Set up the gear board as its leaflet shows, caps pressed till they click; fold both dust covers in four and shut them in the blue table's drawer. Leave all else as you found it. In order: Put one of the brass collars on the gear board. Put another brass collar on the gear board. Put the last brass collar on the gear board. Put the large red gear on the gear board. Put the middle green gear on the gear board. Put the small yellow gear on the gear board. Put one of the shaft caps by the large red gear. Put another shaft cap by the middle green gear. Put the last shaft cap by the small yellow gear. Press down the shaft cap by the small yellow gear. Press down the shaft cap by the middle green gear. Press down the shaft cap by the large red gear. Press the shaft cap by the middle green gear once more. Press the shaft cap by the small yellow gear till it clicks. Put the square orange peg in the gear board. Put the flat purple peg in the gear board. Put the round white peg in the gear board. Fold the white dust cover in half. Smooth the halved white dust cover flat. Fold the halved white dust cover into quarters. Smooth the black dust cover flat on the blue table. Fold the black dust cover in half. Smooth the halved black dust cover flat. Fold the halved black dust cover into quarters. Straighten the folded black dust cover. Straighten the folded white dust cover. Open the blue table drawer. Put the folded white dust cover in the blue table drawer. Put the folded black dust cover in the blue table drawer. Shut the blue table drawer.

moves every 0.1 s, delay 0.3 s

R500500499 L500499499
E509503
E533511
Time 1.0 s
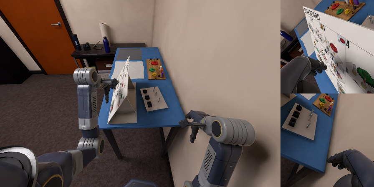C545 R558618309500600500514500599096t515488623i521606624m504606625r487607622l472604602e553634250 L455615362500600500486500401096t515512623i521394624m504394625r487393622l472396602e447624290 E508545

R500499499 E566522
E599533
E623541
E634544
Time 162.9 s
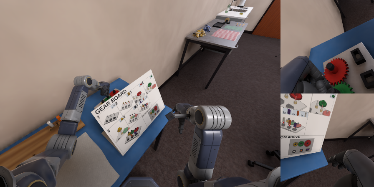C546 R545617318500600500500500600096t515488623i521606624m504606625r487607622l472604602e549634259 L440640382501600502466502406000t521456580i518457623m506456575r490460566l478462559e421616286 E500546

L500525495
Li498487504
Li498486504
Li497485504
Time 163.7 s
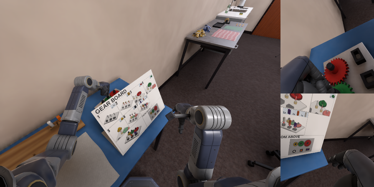C546 R545617318500600500500500600096t515488623i521606624m504606625r487607622l472604602e549634259 L440640383501600503466503406000t521457581i518457623m506456575r490460566l478462559e421616286 E500546

L500514496
L500507496
L500500498i497484504
L501493500
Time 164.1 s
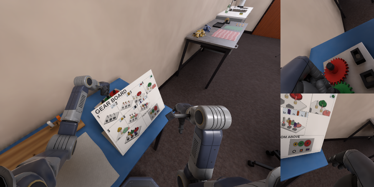C546 R545617318500600500500500600096t515488623i521606624m504606625r487607622l472604602e549634259 L440640382501600502466502406000t521456580i518455624m506456575r490460566l478462559e421616286 E500546

L505491506i499492502
L508491511i501506499
L510494513i501508498
L510497514i501508498
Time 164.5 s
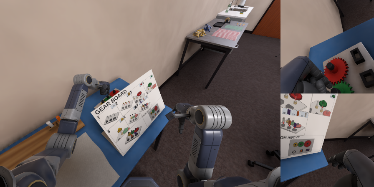C546 R545617317500600500500500600096t515488623i521606624m504606625r487607622l472604602e549634258 L441638381501600499466500406000t521456580i515441627m506456575r490460566l478462559e421614286 E500546

L510500515i501505499
L509501515
L509502514
L508502512i500501500
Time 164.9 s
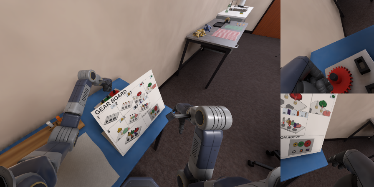C546 R545617317500600500500500600096t515488623i521606624m504606625r487607622l472604602e549634258 L445636388500600499466500406000t521456580i517450625m506456575r490460566l478462559e423609292 E500546

L506502508
L504502505
hold
hold
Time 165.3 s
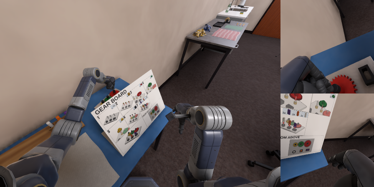C546 R545617317500600500500500600096t515488623i521606624m504606625r487607622l472604602e549634258 L448638394500600499466499406000t521456580i517452625m506456575r490460566l478462559e426606296 E500546

hold
hold
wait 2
L501501499
L501503499
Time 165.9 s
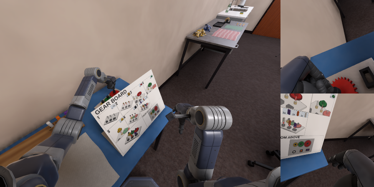C546 R545617317500600500500500600096t515488623i521606624m504606625r487607622l472604602e549634258 L449638395500600500466500406000t521456580i517453624m506456575r490460566l478462559e426606297 E500546

L501504499
L501505499501500501500
L500506499
L500507498
L500509498499500500500
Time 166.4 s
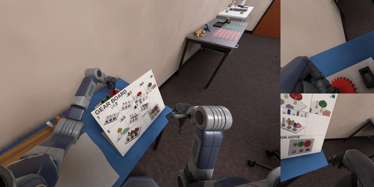C546 R545617317500600500500500600096t515488623i521606624m504606625r487607622l472604602e549634258 L449639395500600500466500406000t521456580i517453624m506456575r490460566l478462559e427606296 E500546

L500510498
L500511497
hold
Li499496501
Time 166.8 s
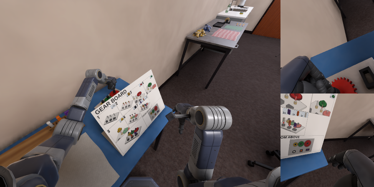C546 R545617317500600500500500600096t515488623i521606624m504606625r487607622l472604602e549634258 L449640396500600502466502406000t521456580i518455623m506456575r490460566l478462559e427606297 E500546

hold
hold
L500512497i499495502
L500514497i499494502
L500517496
L499519496i499493502
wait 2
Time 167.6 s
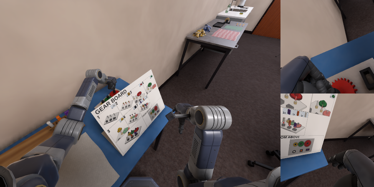C546 R545617318500600500500500600096t515488623i521606624m504606625r487607622l472604602e549634259 L449640397500600502466502406000t521457580i518456623m506456575r490460566l478462559e427606297 E500546

L500521495i498491503
L499522495i498490503
L499524495
L499526495i498489503
Li498487504
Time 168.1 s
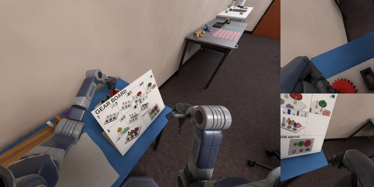C546 R545617318500600500500500600096t515488623i521606624m504606625r487607622l472604602e549634259 L449640397501600503466503406000t521457581i518458623m506456575r490460566l478462559e427607298 E500546

Li498486504
hold
Li497485504
Li497484504
L499524495
L499520495i497483505
L499513495i497482505e497502498
L500505496i497482504
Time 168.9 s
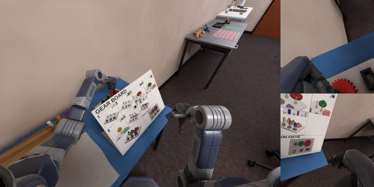C546 R545617318500600500500500600096t515488623i521606624m504606625r487607622l472604602e549634259 L449640398501600503466503406000t521457581i518457623m506456575r490460566l478462559e427607298 E500546

L500498497498497501500i497481504
L501492498499495500500i497482504
L502488497500495500500i499491501
L501489496501495500500i501505499
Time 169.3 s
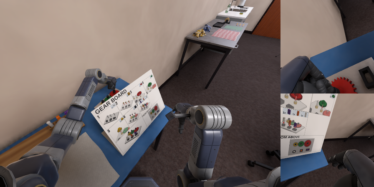C546 R545617318500600500500500600096t515488623i521606624m504606625r487607622l472604602e549634259 L449639395500600500468500405000t521456580i516445626m506456575r490460566l478462559e426606297 E500546

Li501510498
L500499499500499500500i501510498
Li501506499
Li501505498
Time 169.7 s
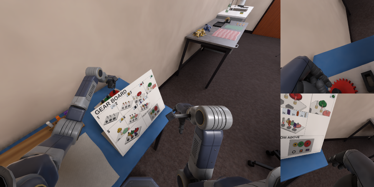C546 R545617317500600500500500600096t515488623i521606624m504606625r487607622l472604602e549634258 L449636394500600501474501403000t521456580i516444627m506456575r490460566l478462559e426606296 E500546

hold
L501499498t500500508i499492502m500500504
Lt498508528i499475505m499497521
Lt496531542i502454503m498476542
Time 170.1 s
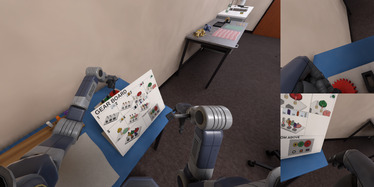C546 R545617317500600500500500600096t515488623i521606624m504606625r487607622l472604602e549634258 L450636394500600500474500403000t521456580i518454624m506456575r490460566l478462559e426606296 E500546

Lt495549533i506453499m499452542
Lt496546513i505470497m501444525l501499500
Lt498526500i505482496m502466507
Lt500511497m501483500
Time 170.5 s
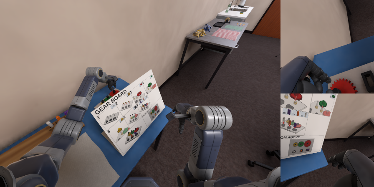C546 R545617317500600500500500600096t515488623i521606624m504606625r487607622l472604602e549634258 L450636394500600500474500403048t517485624i519412628m504432618r490460566l478462559e426606296 E500546

Lt500504499
hold
Lt500489502i500506501m500507500
Lt500486502i500512501m500512500
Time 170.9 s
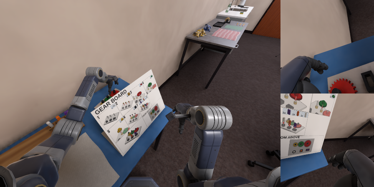C546 R545617317500600500500500600096t515488623i521606624m504606625r487607622l472604602e549634258 L450636394500600500474500403096t515512623i524396625m506395625r490460566l479461559e426606296 E500546

Lt500486501m500512500
Lt500490499i500505498m500512500
Lt500491499i500507499m500512500
Lt500488500i500510500m500512500
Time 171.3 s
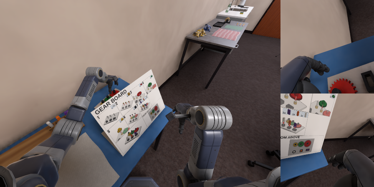C546 R545617317500600500500500600096t515488623i521606624m504606625r487607622l472604602e549634258 L450636394500600500474500403077t515499625i524408627m506406625r490460566l479461559e426606296 E500546

Lt500487500i500512500m500512500
Lt500489500i500511500m500512500
Lt500492500i500512500m500505500
Lt500498500i500505500m500505500
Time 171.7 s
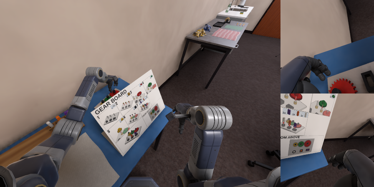C546 R545617317500600500500500600096t515488623i521606624m504606625r487607622l472604602e549634258 L450636394500600500474500403050t515485624i524418626m506421625r490460566l479461559e426606296 E500546

Lt500498500i500504500
Li500502499r500500499
Lt500501500i500502500
Lt500498500i500502500m500501500
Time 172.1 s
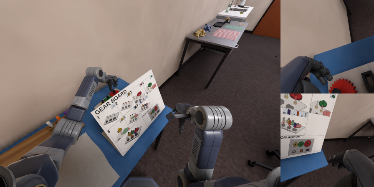C546 R545617317500600500500500600096t515488623i521606624m504606625r487607622l472604602e549634258 L450636394500600500474500403034t515478624i524428626m506429625r490460566l479461559e426606296 E500546

Lt500499500i500500501m501500500
Li500499500
Li500499500
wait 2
L500501499i500501500
L500503499
L500507499
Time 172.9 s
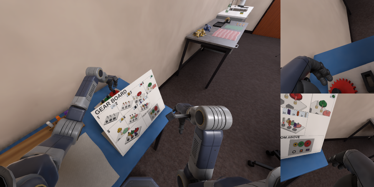C546 R545617317500600500500500600096t515488623i521606624m504606625r487607622l472604602e549634258 L450636394500600500474500403032t515477624i524430626m507430625r490460566l479461559e426606296 E500546

L500510499
L501511498
L501510499
L500507499
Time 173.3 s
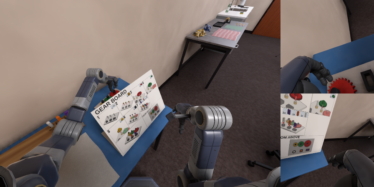C546 R545617317500600500500500600096t515488623i521606624m504606625r487607622l472604602e549634258 L450639394500600500474500403031t515477624i524431626m507430625r490460566l479461559e426607296 E500546

L500504499
hold
hold
hold
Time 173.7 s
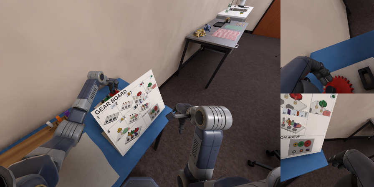C546 R545617317500600500500500600096t515488623i521606624m504606625r487607622l472604602e549634258 L450643394500600500474500403031t515477624i524431626m507430625r490460566l479461559e427608295 E500546

Lt500495500i500506500m499505500
hold
Lt500495500i500506500m500505500
Lt500495500i500506500m500505500
Li500506500m500505500
Lt500498500i500506500m500505500
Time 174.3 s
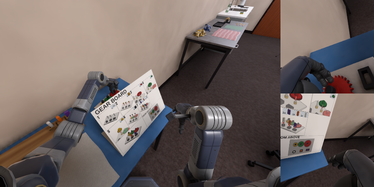C546 R545617317500600500500500600096t515488623i521606624m504606625r487607622l472604602e549634258 L450643394500600500474500403022t515472624i524436626m506435625r490460566l479461559e427608295 E500546

Lt500501500i500506500m500505500
L500500499i500501500m500505500
L500500498499500500500t500495499i499503499m500501499
L500500498t501488497i499505498m500502498r500500498l500500499
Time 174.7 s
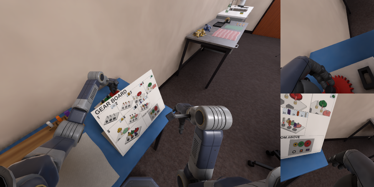C546 R545617317500600500500500600096t515488623i521606624m504606625r487607622l472604602e549634258 L450643394500600500474500403014t515470625i524442626m506440626r490460566l479461559e427608295 E500546

Lt501484496i498508497m500505497r500500497l500500497
Lt501487496r500500497l501500497
Lr500500497
Lm499506497r500500497l501499498
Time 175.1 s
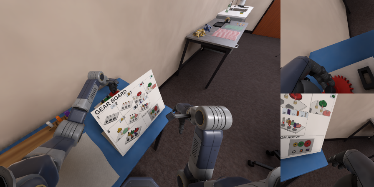C546 R545617317500600500500500600096t515488623i521606624m504606625r487607622l472604602e549634258 L450643394500600499474499403011t515469624i524443626m506441625r490460565l479461559e427608295 E500546

Lr500500497l500500498
hold
Lr500499497l500500498
hold
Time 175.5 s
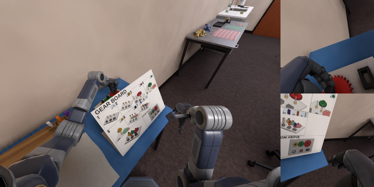C546 R545617317500600500500500600096t515488623i521606624m504606625r487607622l472604602e549634258 L450643394500600499474499403011t515468624i524444626m506442625r490460560l479460555e427608295 E500546

hold
L499499499t501487496r499499498l500499498
hold
Li499508497r500499499
Lt501486496m500506498r500498499l500499499
L499499499i498508497
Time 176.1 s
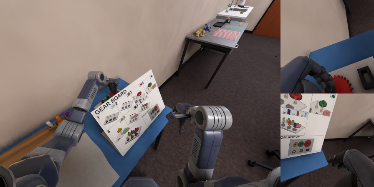C546 R545617317500600500500500600096t515488623i521606624m504606625r487607622l472604602e549634258 L450643394500600499474499403010t515468624i524444626m506442625r490458556l478459551e427608295 E500546

hold
L499498499
L499496499
L499495499
L499495499
hold
L499495499
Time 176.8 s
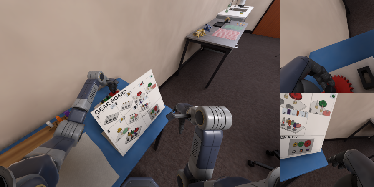C546 R545617317500600500500500600096t515488623i521606624m504606625r487607622l472604602e549634258 L450643394500600499474499403011t515468624i524443626m506441625r490457556l478458551e427608295 E500546

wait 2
Lt501493498i499505498m500504498
Lt500501500i500501500m500501500
Lt500502500i500499500m500499500
Lt500502500i500498500m500497500
Lt500503500i499497500m500496500
Lt500507500i500490499m500491500r500501502l500501501
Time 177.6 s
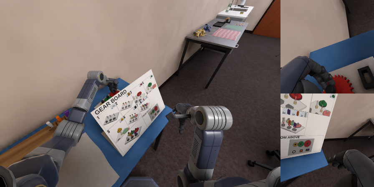C546 R545617317500600500500500600096t515488623i521606624m504606625r487607622l472604602e549634258 L449642394500600500474500403015t515470624i525441626m506440626r490457556l478458551e427608295 E500546

Lt500506500i500488499m500492500r500504504l501503503
Li500492499r500501505l500501504
Lt500501500i499498500r500501503l501501503
Lr500499504l501500505
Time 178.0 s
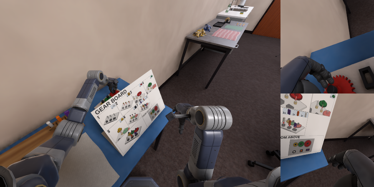C546 R545617317500600500500500600096t515488623i521606624m504606625r487607622l472604602e549634258 L449642394500600499474500403029t515476624i524432626m506432626r490458558l478460552e427608295 E500546

Li500501500m500500499
Lr500500503l500500504
Lr500500502l500500502
hold
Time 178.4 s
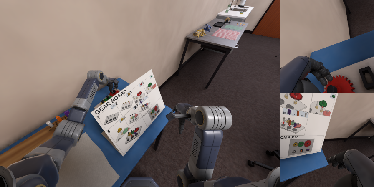C546 R545617317500600500500500600096t515488623i521606624m504606625r487607622l472604602e549634258 L449642394500600499474500403032t515477624i524429626m506430626r490459563l479461558e427608295 E500546

Lr500501501
L501497499r500501501
L501495499
L500491498501498500500
L498488495501495500500
L496489492500491500500
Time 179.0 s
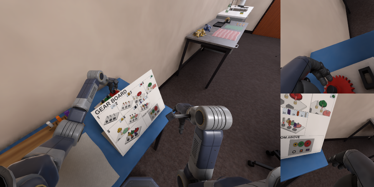C546 R545617317500600500500500600096t515488623i521606624m504606625r487607622l472604602e549634258 L450641394500600499474499403032t515477624i524430625m506430625r490460566l479461560e427607296 E500546

L495493489500487500500
L494497486500486500500
L492498483500487500500
L490499481500491501500
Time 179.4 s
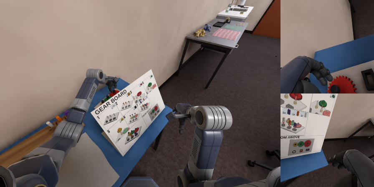C546 R545617317500600500500500600096t515488623i521606624m504606625r487607622l472604602e549634258 L448637392500600500484500401032t515477624i524430625m506430625r490460566l479461560e426610293 E500546

L489500480
L490502482e492508487
L492505484
L494506488
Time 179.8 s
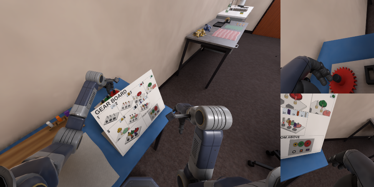C546 R545617317500600500500500600096t515488623i521606624m504606625r487607622l472604602e549634258 L444636385500600501501501400032t515477624i524430625m506430625r490460566l479461560e425615287 E500546

L497506494
L500504498
L501502499
hold
